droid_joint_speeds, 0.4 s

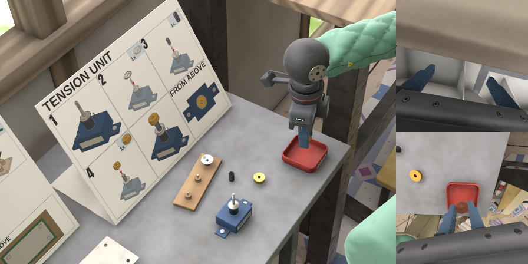R joints -35 99 48 143 -74 94 -138, 442 -372 68, -6 -2 -100, 29 -96 0, 26. L joints 108 29 -95 75 104 -98 46, 913 140 196, 0 0 -100, 0 -100 0, 110. Torso joints 452. Camera 35 500 1096, 43 -54 -73, -81 -58 -5

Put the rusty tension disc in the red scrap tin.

[-0.01, 0.00, -0.01, 0.00, -0.02, -0.01, 0.00, 0.82, 0.00, 0.00, 0.00, 0.00, 0.00, 0.00, 0.00, 0.00, 0.000]
